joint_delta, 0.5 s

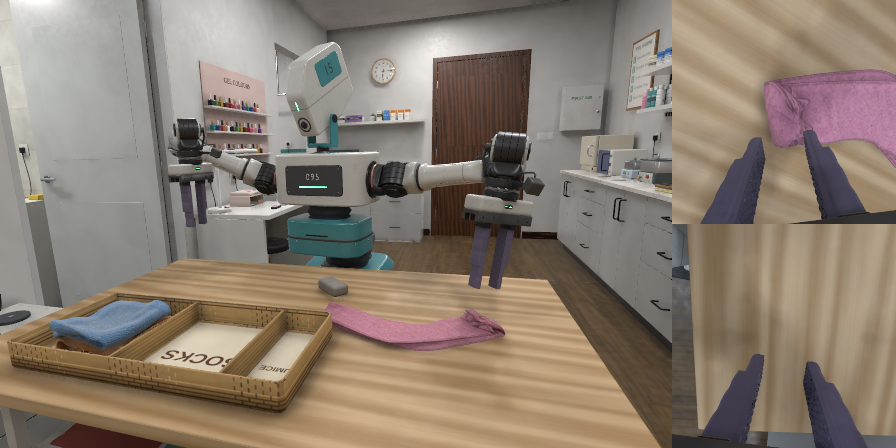R joints 132 53 -111 109 -63 95 -40, 400 -250 943, 0 0 -100, 100 5 0, 39. L joints 125 80 -115 79 -79 94 45, 437 543 871, 12 -12 -99, 71 -69 17, 39. Torso joints 213. Base. Camera 1221 607 1137, -88 -43 -19, -44 90 -3

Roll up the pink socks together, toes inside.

L425536487487548372441500 B500500500
